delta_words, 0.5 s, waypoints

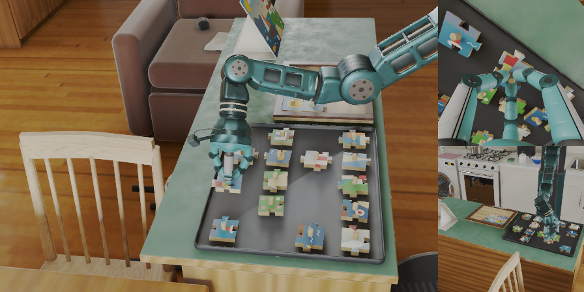R -36 804 1031, -11 99 0, 11 1 99, 8, tips 0 -12 152, 11 6 152, -11 6 151. Base. Camera 879, -4 57 82, 100 7 0

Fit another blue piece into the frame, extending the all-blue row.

R right 11 up 17 away 129 tipaway 19 ccw 34 tipleft 29 close 8t500507497i491495495m508495496 B500500500
